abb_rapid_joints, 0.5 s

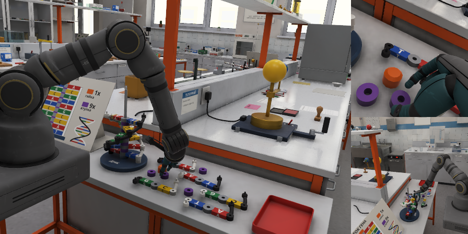R joints 44 54 5 103 82 37 -107, 466 -151 27, 1 42 -91, 100 0 1, 20, tips 12 17 104, 12 61 105, 6 38 53. Torso joints 573. Base. Camera -341 -646 487, 83 49 -27, 52 -85 7
MoveAbsJ [43.6,53.6,5.1,103.2,82.3,37.3,-107.5], vmax, fine, tool0;
g_MoveTo 20.2;
Set_thumb [12.3,16.7,104.3];
Set_index [12.4,61.3,105.5];
Set_middle [5.5,37.8,53.1];
Set_torso [572.5];
Set_base [0.0,0.0,0.0];

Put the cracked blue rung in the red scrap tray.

MoveAbsJ [37.2,27.7,3.0,114.4,70.2,40.5,-84.7], vmax, fine, tool0;
g_MoveTo 25.8;
Set_thumb [12.3,12.6,104.3];
Set_index [12.4,65.6,105.5];
Set_middle [5.5,36.4,62.0];
